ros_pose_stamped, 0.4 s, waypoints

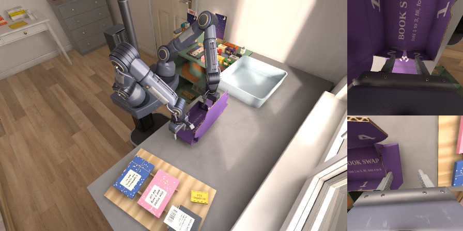R 442 -192 130, 0 0 -100, -5 -100 0, 70. L 455 130 89, 1 0 -100, -100 4 -1, 54. Base. Camera 773 -610 953, -41 47 -78, 79 61 -5
right_pose: {position: {x: 0.4418, y: -0.1919, z: 0.1305}, orientation: {x: 1.000, y: -0.023, z: 0.001, w: 0.000}}
right_gripper: {position: 0.0700}
left_pose: {position: {x: 0.4551, y: 0.1298, z: 0.0887}, orientation: {x: -0.694, y: 0.720, z: -0.004, w: 0.006}}
left_gripper: {position: 0.0542}
base: {forward: 0.0000, left: 0.0000, turn_left: 0.000}

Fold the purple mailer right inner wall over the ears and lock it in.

right_pose: {position: {x: 0.4492, y: -0.1358, z: 0.1205}, orientation: {x: 0.997, y: -0.024, z: 0.000, w: -0.074}}
right_gripper: {position: 0.0703}
left_pose: {position: {x: 0.4546, y: 0.1302, z: 0.0806}, orientation: {x: -0.693, y: 0.721, z: -0.001, w: 0.002}}
left_gripper: {position: 0.0553}
base: {forward: 0.0007, left: -0.0001, turn_left: 0.000}
